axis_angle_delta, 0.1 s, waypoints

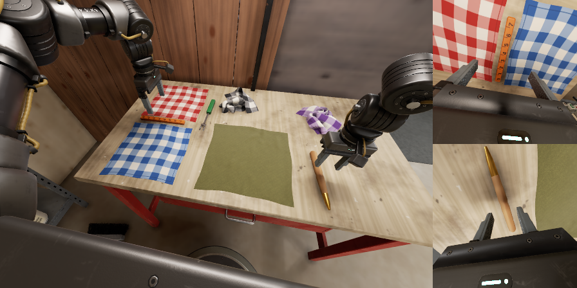R 470 -284 895, 0 0 -100, 2 100 0, 50. L 630 359 934, 0 0 -100, -100 -2 0, 110. Base. Camera 125 14 1339, 63 12 -77, 18 -98 0

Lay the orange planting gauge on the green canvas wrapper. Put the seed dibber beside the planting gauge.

right position: -0.1 0.0 -0.4; rotation: -0.06 -0.16 0.98 0.8
left position: 0.0 0.0 -0.8; gripper: 9.2
base: 0.0 0.0 0.0
